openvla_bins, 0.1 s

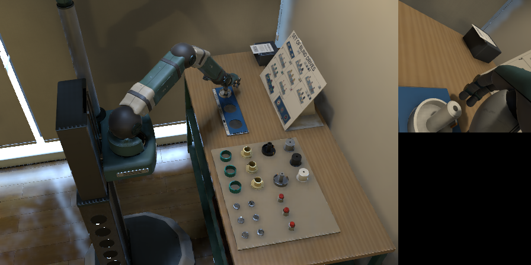R 162 -212 2133, 10 60 80, 59 -68 44, 64, tips 15 7 125, 24 86 126, 6 86 125. Base. Camera 1434, -1 -69 -72

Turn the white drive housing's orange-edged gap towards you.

123 127 129 129 128 127 170 128 128 128 128 128 128 128 128 128 128 128 128
